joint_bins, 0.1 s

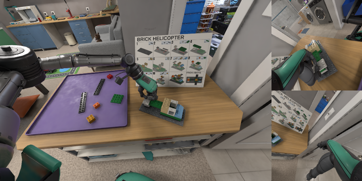R joints 76 79 -13 128 -89 107 -137, 388 -303 357, 0 0 -100, 100 -1 0, 96, tips 15 -12 123, 21 106 124, 4 106 125, -13 107 122, -28 104 102. L joints 109 51 -110 97 126 -53 -66, 498 120 54, 1 0 -100, 10 100 0, 0, tips 19 -38 104, 19 -56 104, 7 -43 72, -10 -40 64, -21 -39 58. Torso joints 166. Base. Camera 178 32 459, 63 30 -71, 36 -93 -8

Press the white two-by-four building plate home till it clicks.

128 128 128 128 128 128 128 255 128 128 128 128 128 128 128 128 128 128 128 128 128 128 128 129 129 129 129 128 127 129 0 128 128 128 128 128 128 128 128 127 128 128 127 128 128 128 128 128 128 128
